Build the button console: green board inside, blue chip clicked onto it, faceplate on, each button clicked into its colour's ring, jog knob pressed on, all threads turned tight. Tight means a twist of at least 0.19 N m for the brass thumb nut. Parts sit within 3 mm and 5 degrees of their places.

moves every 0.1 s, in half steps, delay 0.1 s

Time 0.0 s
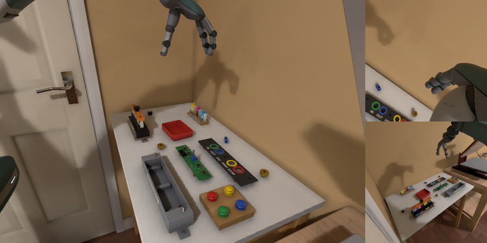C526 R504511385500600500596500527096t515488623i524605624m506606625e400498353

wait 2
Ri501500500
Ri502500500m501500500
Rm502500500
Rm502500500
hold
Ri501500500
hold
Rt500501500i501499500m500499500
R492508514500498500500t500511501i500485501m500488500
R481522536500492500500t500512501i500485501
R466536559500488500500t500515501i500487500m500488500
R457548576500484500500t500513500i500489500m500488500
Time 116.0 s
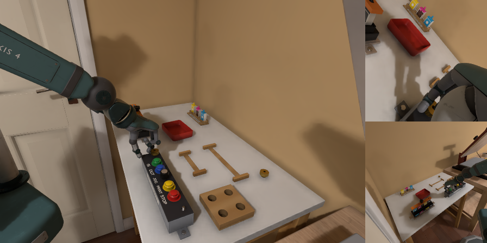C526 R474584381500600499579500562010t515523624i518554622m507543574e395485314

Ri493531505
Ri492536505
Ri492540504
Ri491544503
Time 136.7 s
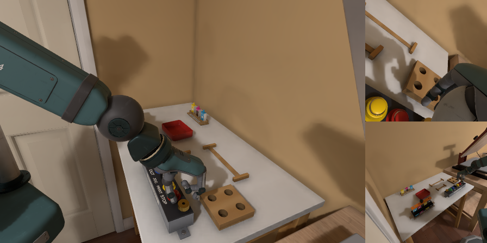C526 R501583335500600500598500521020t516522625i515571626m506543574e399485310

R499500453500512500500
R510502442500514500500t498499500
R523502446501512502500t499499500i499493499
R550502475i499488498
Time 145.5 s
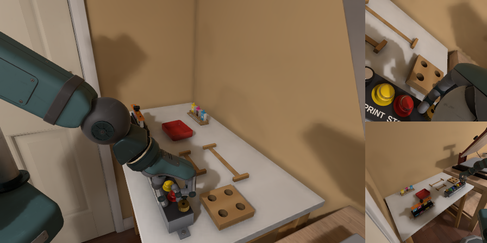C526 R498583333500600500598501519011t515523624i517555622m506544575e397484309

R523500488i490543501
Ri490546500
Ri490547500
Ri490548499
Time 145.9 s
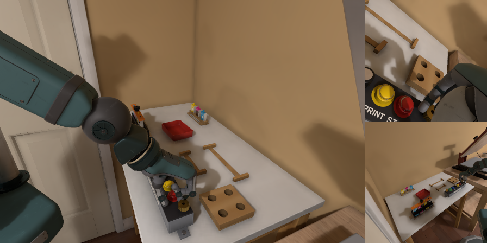C526 R498583333499600500598501519012t515523624i517557622m506544575e397484309

Ri490548499
R522500486
R525500487
R527500487
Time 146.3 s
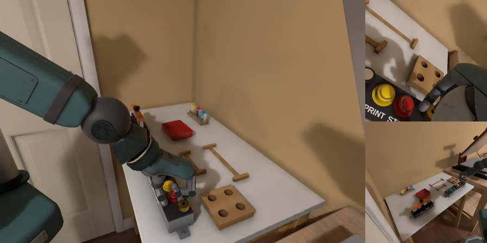C526 R498583333500600500598501519013t515523624i516558623m506544575e397484309

R529500491
R529500495502502499500
R515504503501500502500i499502499
R499496514500498500500i504474503
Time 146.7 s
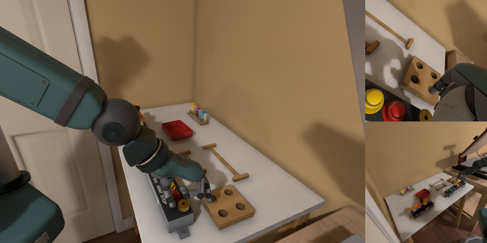C526 R502583332500600500598500518036t515523624i510603623m506544575e400485309

R499496510i504470503
R500498504500498500500i503480500
hold
R500498500i501496499
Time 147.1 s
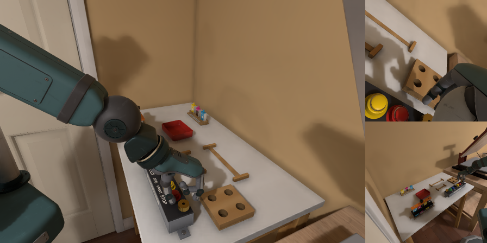C526 R502583334500600500598500520021t515523624i515573626m506543574e400485310

R501500497
R501492497t500489500i500509500
R499464498t500481500i500518500
R496434500
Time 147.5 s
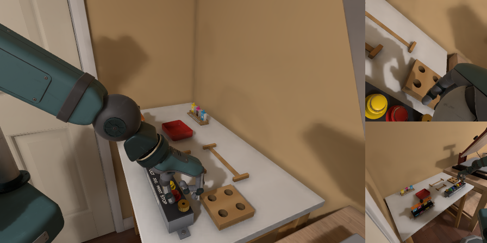C526 R502581334500600500598500520026t515519624i515575625m506543574e400485310

R485418497i500510500
R472416495
R455426488500500500500
R442440486
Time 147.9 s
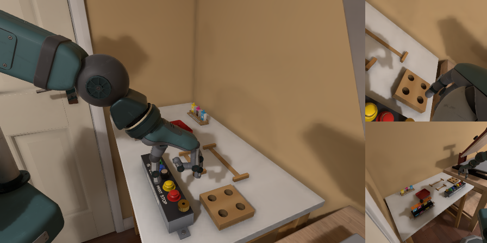C526 R498565333500600500598500520047t515504624i515589625m506543574e390484308

R442454486
R450464488
R464472492
R474480494
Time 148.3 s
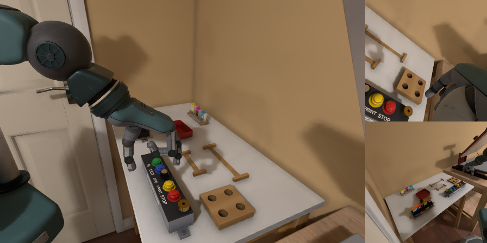C526 R487556331501600500598499520048t515504624i515589625m506543574e376484305

R486490496
hold
hold
hold
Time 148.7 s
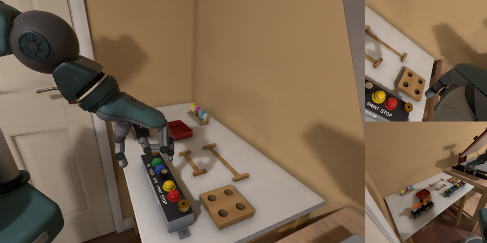C526 R484554330500600500598500520048t515504624i515589625m506543574e371485304

R500500500
hold
hold
hold
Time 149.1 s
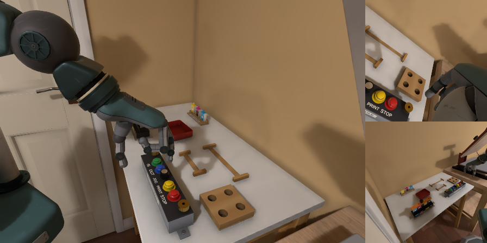C526 R484554330500600500598500520048t515504624i515589625m506543574e371485304

hold
hold
hold
hold
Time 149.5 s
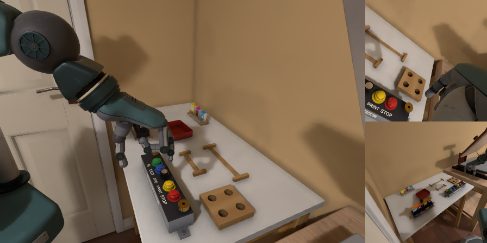C526 R484554330500600500598500520048t515504624i515589625m506543574e371485304

done
